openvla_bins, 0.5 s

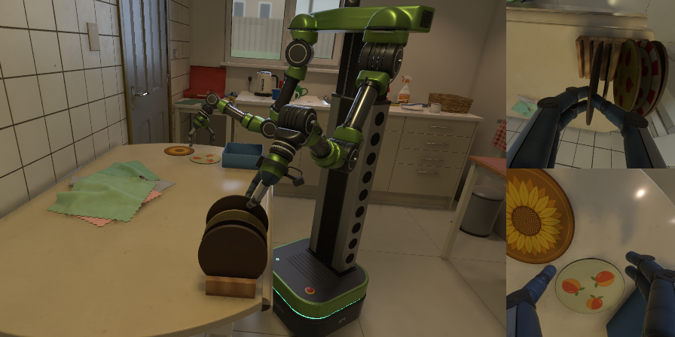R -282 -140 1700, -5 93 37, 88 -14 45, 101, tips 0 -60 146, 12 58 146, -12 58 147. L -6 86 795, -47 76 45, -12 45 -88, 0, tips 0 8 144, 12 -7 147, -12 -7 146. Base. Camera 1342, 6 -93 -36

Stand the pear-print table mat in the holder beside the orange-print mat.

128 128 128 128 128 128 205 128 128 128 128 128 128 128 128 128 128 131 130 126 128 127 0 128 128 128 128 128 128 128 128 128 128 128 128
